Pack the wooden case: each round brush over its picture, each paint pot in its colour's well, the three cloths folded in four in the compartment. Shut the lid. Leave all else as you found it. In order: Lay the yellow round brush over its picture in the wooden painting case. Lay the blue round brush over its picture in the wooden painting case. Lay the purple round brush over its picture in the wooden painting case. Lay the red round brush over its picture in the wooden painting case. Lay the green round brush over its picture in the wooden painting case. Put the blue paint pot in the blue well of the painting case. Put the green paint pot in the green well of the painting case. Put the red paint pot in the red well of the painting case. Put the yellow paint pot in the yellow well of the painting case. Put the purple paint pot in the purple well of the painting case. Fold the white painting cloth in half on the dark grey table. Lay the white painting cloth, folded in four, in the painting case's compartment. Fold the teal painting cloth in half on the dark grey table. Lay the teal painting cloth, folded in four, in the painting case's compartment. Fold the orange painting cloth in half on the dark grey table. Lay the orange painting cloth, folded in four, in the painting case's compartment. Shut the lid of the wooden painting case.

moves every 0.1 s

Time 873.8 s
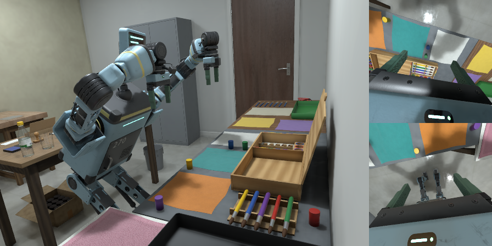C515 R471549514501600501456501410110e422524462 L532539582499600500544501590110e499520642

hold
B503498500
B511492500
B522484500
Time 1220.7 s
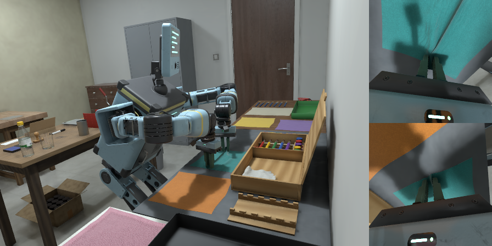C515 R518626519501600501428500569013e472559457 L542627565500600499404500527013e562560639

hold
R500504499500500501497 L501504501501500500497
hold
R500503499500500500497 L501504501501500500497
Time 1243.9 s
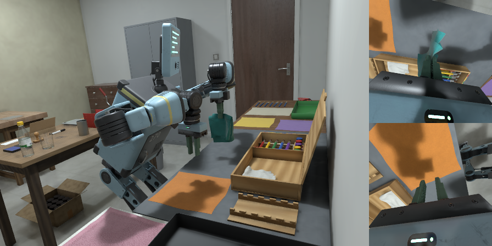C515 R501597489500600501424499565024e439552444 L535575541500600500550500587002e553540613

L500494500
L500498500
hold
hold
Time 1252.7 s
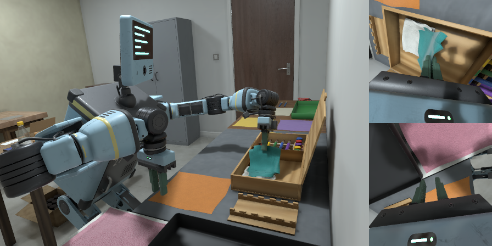C515 R473597420500600501424499565024e411552375 L572603498482592465542540581002e534567577

L507512515497500501500
L507513515497500502500
L507513514497500502500
L506514514497500501500
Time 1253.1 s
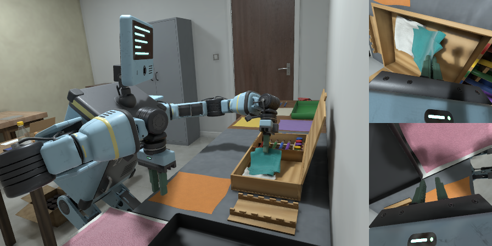C515 R473597420500600501424499565024e411552375 L576609505479589460541545579002e533571581

L506514514497500501500
L506514513498500501500
L506513511498500501500
L505512510498500501500
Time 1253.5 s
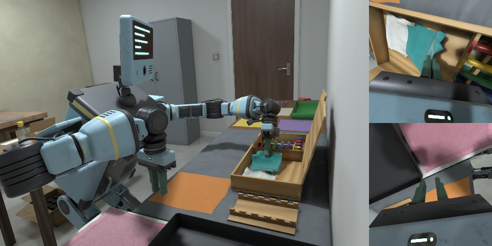C515 R473597420500600501424499565024e411552375 L579615511478587457540549577002e533575584

L503508507
L501505504
hold
hold
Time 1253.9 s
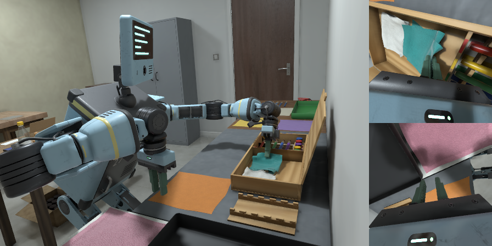C515 R473597420500600501424499565024e411552375 L580618513477587456540550577002e532576585

hold
L500500500500500500519
hold
hold
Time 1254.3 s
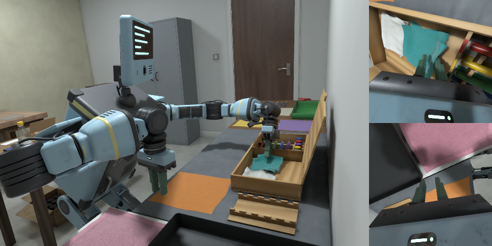C515 R473597420500600501424499565024e411552375 L580618513477587456540550577020e532576585

hold
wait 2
L501499501
L501497502
L501494503
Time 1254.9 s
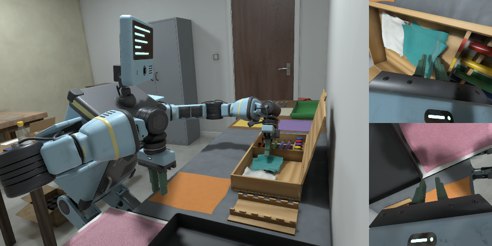C515 R473597420500600501424499565024e411552375 L580617513477587456540550577021e532576586

L502491505
L503487506
L503482507
L501480507502499500500
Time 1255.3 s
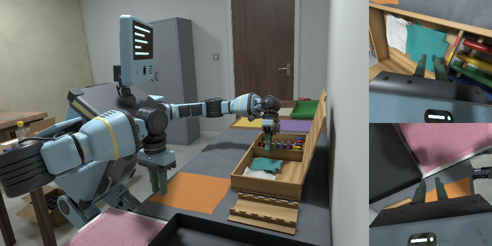C515 R473597420500600501424499565024e411552375 L581611516477587456540549577021e532573586

L499481506505497499500
L496482503508495498500
L493482501510494498500
L492482500511494498500
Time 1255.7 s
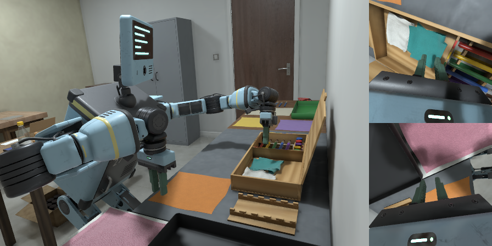C515 R473597420500600501424499565024e411552375 L579603518483593466535538586021e532568587

L492481500511494497500e500482498
L493484500510495498500e500484496
L494487500507496499500e501488495
L496493500504498499500
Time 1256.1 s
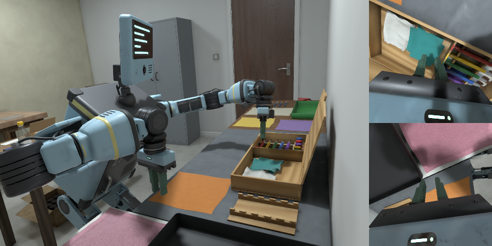C515 R473597420500600501424499565024e411551375 L576596517488597477530525592021e532562586

L499497500502499499500
L500500501
hold
hold
R501500502500500500532e502505500 L496500498500498500535e501505500
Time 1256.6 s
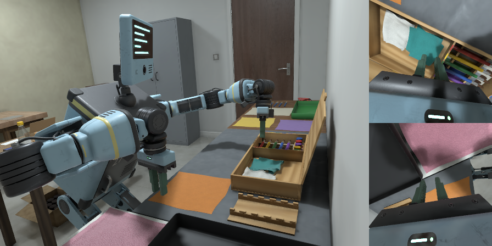C515 R473597420500600501424499565024e411551375 L576596518489597478530524592021e532561586

R501501504 L490500496501495500500
R502501508 L482500494503490500500
R503501511 L475498492503486500500
R504503513 L471501491504485501500
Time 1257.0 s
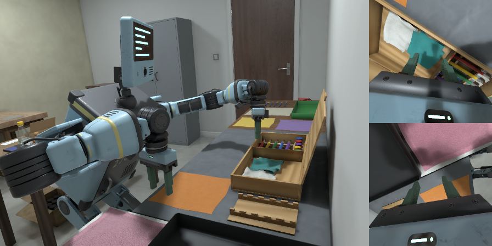C515 R474597423500600500424499565056e414552375 L569596516492598480516521596056e532562588

R504503513 L470501490504484501500
R504503512 L471501490504484500500
R504503513 L471501491504484500500
R504503513 L471501491503484501500
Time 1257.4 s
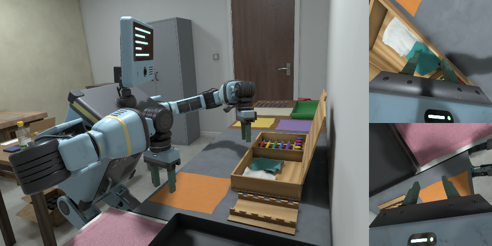C515 R476599428499600501424499565056e419552377 L557596512496599485496515599056e531561590

R504503513500501499500 L470501490503484501500e500492498
R504502512 L471500490504484501500e501490494
R504502512e511496506 L471500490504484501500
R504503512e511496506 L470501491504484501500
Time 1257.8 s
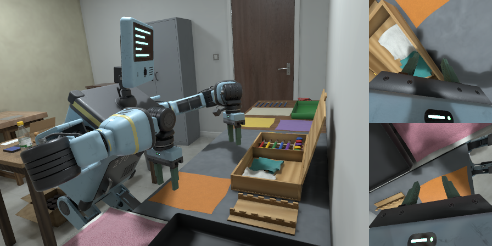C515 R478600434500600500424500565056e424551379 L542596508498600491469508595056e531558588

R504503513e511496506 L470501491504484500500
R504504512 L473501491504484500500
R504505512 L475503492504484501500
R504506512 L477505493503484501500
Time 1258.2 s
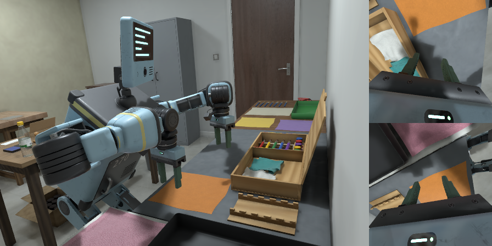C515 R480602439500600500424500565056e429550381 L530597505500600497447502585056e532555583

R503506512500501500500 L478506494503484501500
R503507511 L479508493502484501500
R503508510 L479511492500483500500
R503509509 L480514493499483500500
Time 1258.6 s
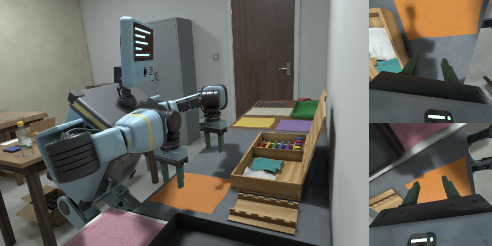C515 R482605444500600500425500566056e434551383 L520601502500600500427500569056e533555578

R502510509 L482515494500484500500
R501511508 L484515494500484500500
R501511506 L485515494500484500500
R501512505 L486516495500484500500e501502492
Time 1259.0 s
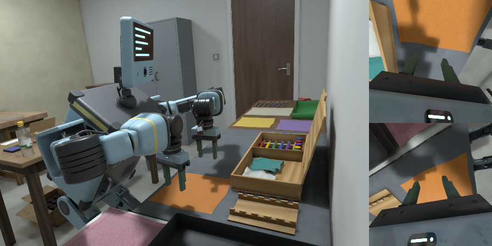C515 R483609448500600500425500566056e438553385 L513608500500600500413500549056e533557574

R501512506 L486516495499484500500e500500492
R502511506 L487514495499485500500e501502493
R501509505 L489512496500487501500
R501506503 L492509497500491501500
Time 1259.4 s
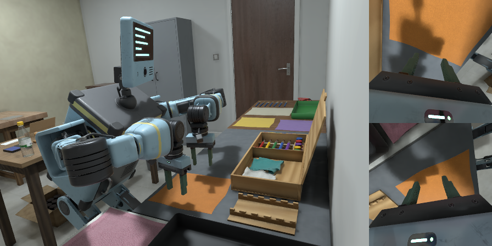C515 R483614450500600500425500566056e440555386 L507614498500600500404500528056e534558571

R501503501 L495504498500495500500
R500502501
L500501500500499500500
hold
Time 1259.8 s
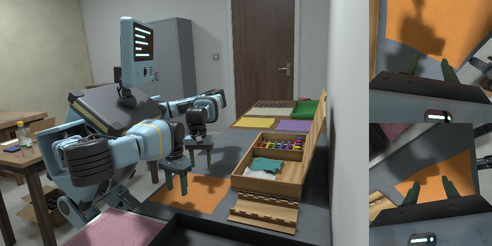C515 R483615451500600500425500566056e441556386 L506615498500600500403500523056e534558570

L500500500
hold
hold
R500502499 L500502500
R500504499 L500504499
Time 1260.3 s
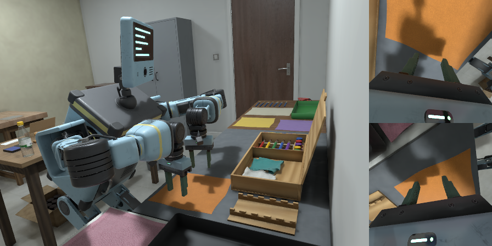C515 R483616450500600500425500566056e441556386 L506616498500600500403500523056e534559570

R500508498 L500508499
R500511498 L499511498
R500512497 L499513498
R500512497499499500500e500504499 L499513498
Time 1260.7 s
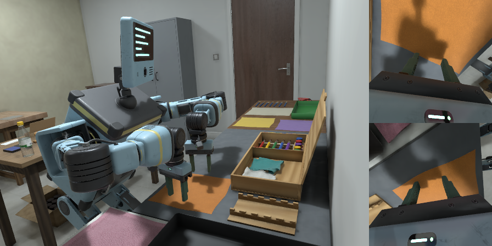C515 R483620449500600500425500566056e440558385 L506621497499600500403499523056e534561569

R500512498e500502499 L500512499500500499500
R500511499500500500500 L500511499
R500509499 L500509500
R500507499 L500508500
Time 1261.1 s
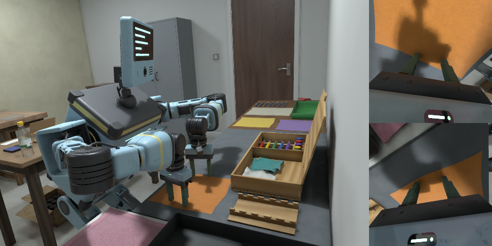C515 R483625449500600500424500566056e441560385 L505625497500600500403500523056e534563568

R500504500 L500505500
hold
R500501500 L500501500
hold
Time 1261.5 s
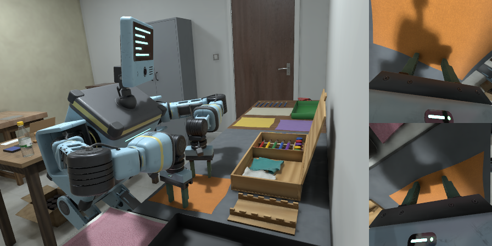C515 R483626449500600500424500566056e441561385 L505626497500600500403500523056e535564568

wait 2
R500501500
R500502500 L500502500
R500503500 L500503500
R500503501 L500504500
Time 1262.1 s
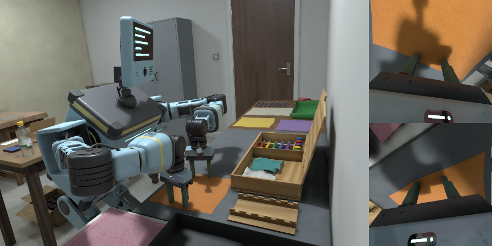C515 R483626449500600500425500566056e441561385 L505627497500600500403500523056e535565568

R500504500
R500504500
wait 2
R500503500500500500497 L500504500500500500497
hold
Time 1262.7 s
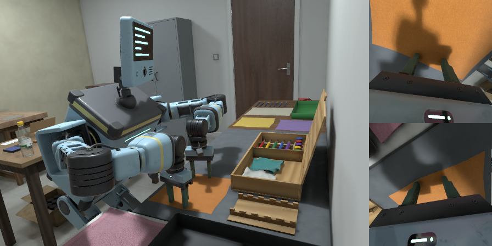C515 R483626449500600500425501566055e441561385 L505627497499600500403499523054e535565568

R500503500500500501497 L501503500500500499497
R500503500500500501497
R500503500500500500497 L501503500500500499497
R499503500500500500497
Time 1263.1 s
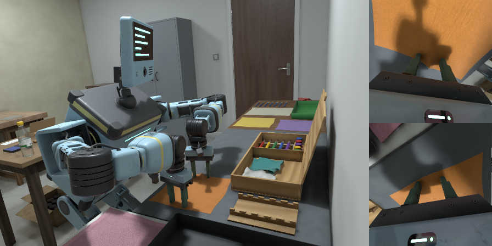C515 R483626449500600499425501566049e441561385 L505627496500600500403500523048e535565568

R500503500500500500497 L501503500500500500497
R500503499500500501497
R500503499500500501497 L501503500500500499497
R500503499500500500497
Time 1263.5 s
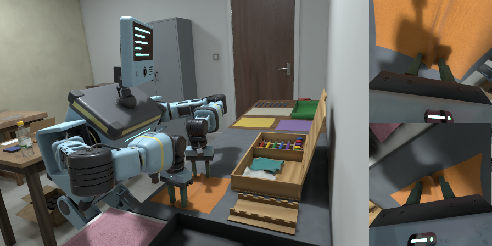C515 R483626449500600500425500566044e441561385 L505627496500600500403500523043e535565568

R499503500500500500497 L501504501500500500497
R499503500500500501497
R500504499500500501497 L501503501500500499497
R500503499500500500497 L501503501500500499500
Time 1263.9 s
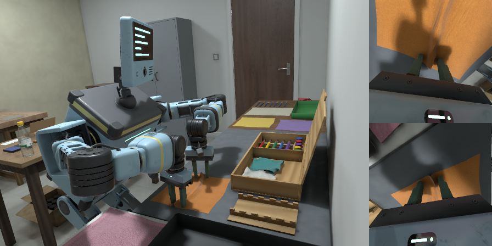C515 R483626449500600500425500566038e441561385 L505627496500600500403500523037e535565568

R500503499500499500497 L501503500500500500497
hold
R500504499500500501497 L501504501500500499497
hold
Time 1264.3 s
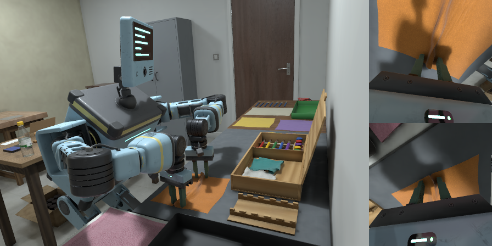C515 R483626449500600500424500565032e441561385 L505627496500600499403500523032e535565568

R499503499500500500497 L501503501501500500497
hold
R499503500500500501497 L501503501500500499497
hold
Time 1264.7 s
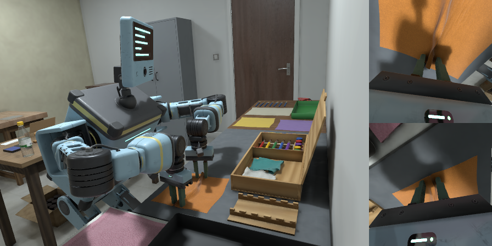C515 R483626449500600500425500566027e441561385 L505627496500600499403500523026e535565568

R500504499500500501497 L501504501500500500497
hold
R500503499500500500497 L501503501501500500497
hold
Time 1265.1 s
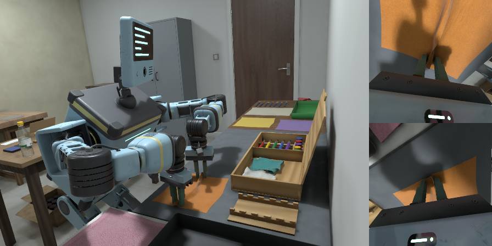C515 R483626449501600500425500566022e441561385 L505627496500600500403500523021e535565568

R499503500500500501497 L501503501500500499497
hold
R499504499500500500497 L501504501500500500497
hold
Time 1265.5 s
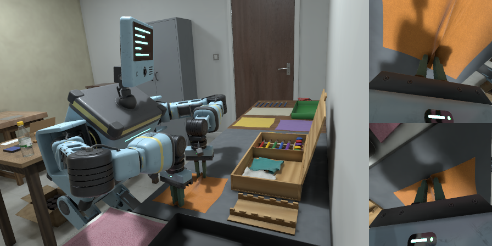C515 R483626449501600500425500566017e441561385 L505627496500600499403500523016e535565568

R500503499500500501497 L501503501501500500497
hold
R500504499499500501497 L501504501501500499497
hold
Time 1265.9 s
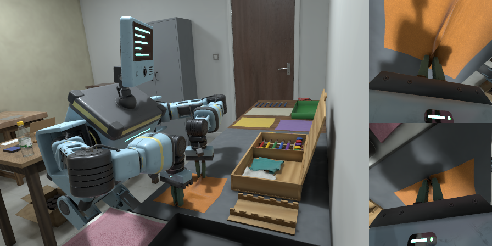C515 R483626449500600500425500566012e441561385 L505627496500600500403500523011e535565568

R499503499500499500497 L500503501500500500497
hold
R499503499500500501497
hold
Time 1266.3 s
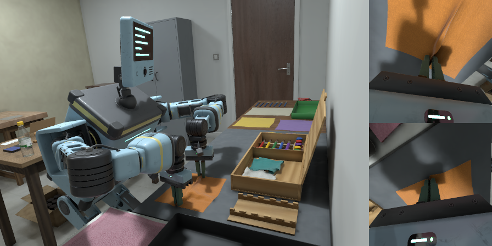C515 R483626449500600500424500565003e441561385 L505627496500600499403500523007e535565568

L501504501501500500497
R500504499
hold
L501503501
R500503499
hold
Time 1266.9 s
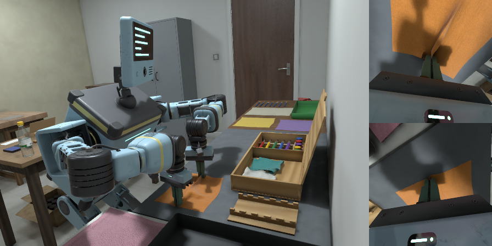C515 R483626449500600500424500565003e441561385 L505627496500600499403500523002e535565568

L501504501
hold
hold
L501503501
hold
hold
L501504501
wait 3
L500503501
R499501499 L500501501
R499499499 L500499501
R499496500 L500496501
R499491500 L499492501
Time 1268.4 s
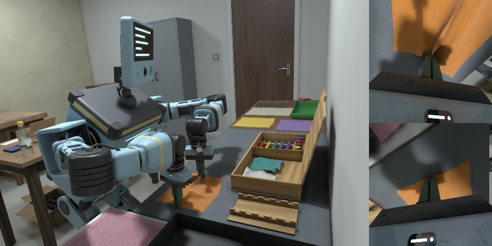C515 R483626449500600500424500565003e441561385 L505626496500600500403500523002e535565568

R498489501 L498489501
R498487501 L498486501
R498484501 L498484501
R498483501 L498483501
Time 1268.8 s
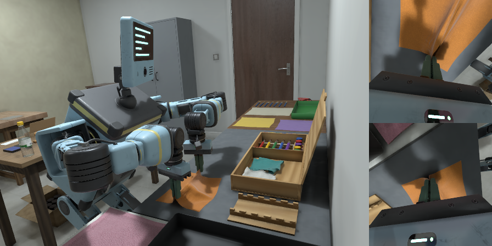C515 R482620450500600500424500565003e440558385 L504620497500600500403500523002e534561568

R497483502499501500500 L496483501
R496482502 L495482501
R495482503499500499500 L494482502
R494483503 L493483503500500499500
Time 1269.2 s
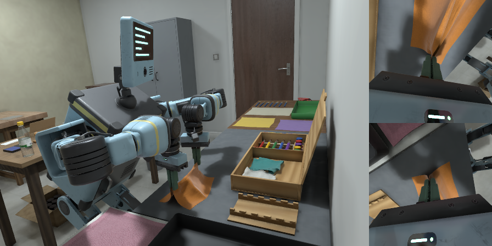C515 R481612451500600499425501566003e439554386 L502612498500600500403500523002e534557568

R492484504500500498500 L493484503499500498500
R492485503499500498500 L492484503
R492484503e496486502 L492484504500500499500e498485501
R491485504499500499500 L491485504500500498500e497485500
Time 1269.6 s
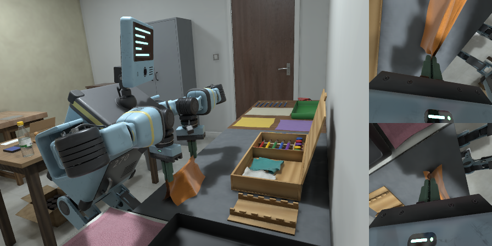C515 R477604453503600498425504566003e438549386 L499604500503600499403503523002e533552569

R490485505 L490486504499500498500
R489487505499500498500 L488487505
R488489506 L488488506499500499500
R486490506500500499500 L487490506
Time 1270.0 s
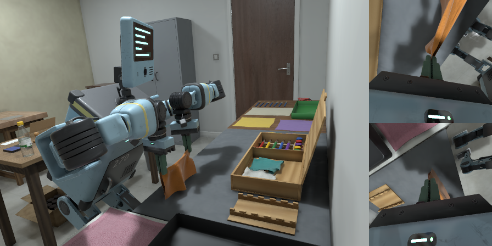C515 R472598455506600497425506566003e437544387 L494598502505600497403506523002e532548569

R485491506500500499500 L486491506500500499500
R485492506499500499500 L485492506500500498500
R486492506499500499500 L485492506
R489494505 L489494505
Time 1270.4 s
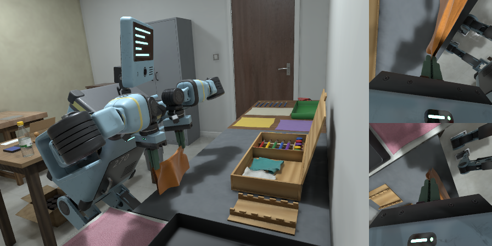C515 R465595458507600496425508566003e436541388 L487595505508600497403508523002e531544568

R494497503 L494497503500500500500
R498499501500500500500 L497499502
hold
R500500500
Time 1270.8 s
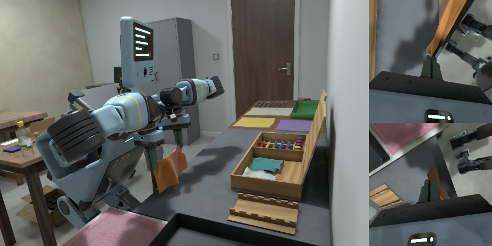C515 R464594459507600496425508566003e436540388 L486594506508600497403508523002e530543568

hold
hold
hold
hold
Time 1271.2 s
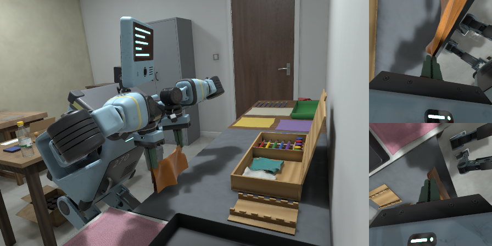C515 R464594459507600496425508566003e436540388 L486594506507600497403508523002e530543568

hold
hold
hold
hold
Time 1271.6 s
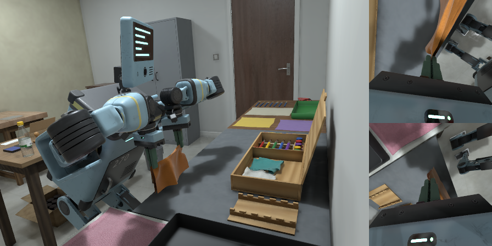C515 R464594459507600496425508566003e436540388 L486594506507600497403508523002e530543568

hold
hold
hold
hold
